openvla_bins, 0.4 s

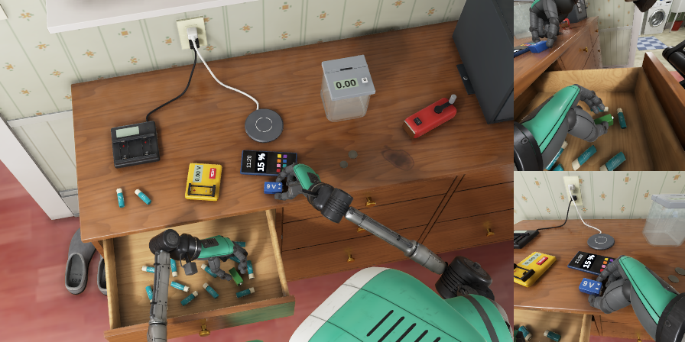R 58 41 1608, -59 32 74, 5 -90 43, 16, tips 17 24 125, 15 67 126, 6 43 74, -10 40 66, -21 39 60. L -59 262 1633, 35 72 60, -83 54 -16, 24, tips 15 -29 123, 23 -68 125, 6 -68 125, -10 -40 65, -21 -39 58. Camera 2327, -2 -44 -90

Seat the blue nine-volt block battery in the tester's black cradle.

128 128 127 128 128 128 0 129 131 127 128 125 127 128 128 128 128 128 128 128 128 128 127 97 67 148 127 93 83 128 128 128 128 128 128 128 128 128 128 128 128 128 128 128
